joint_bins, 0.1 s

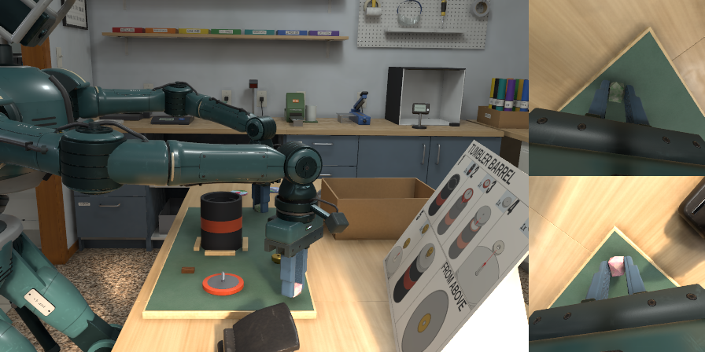R joints 86 31 -89 48 -92 87 -128, 617 -301 42, -1 0 -100, -58 -82 1, 23. L joints 91 29 -103 70 95 -79 76, 570 188 27, 0 0 -100, 58 -81 0, 24. Torso joints 313. Base. Camera 547 -1036 408, 2 97 -24, 100 -2 1

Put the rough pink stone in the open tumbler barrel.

132 131 129 144 129 133 141 35 128 128 128 128 128 128 128 34 128 128 128 128
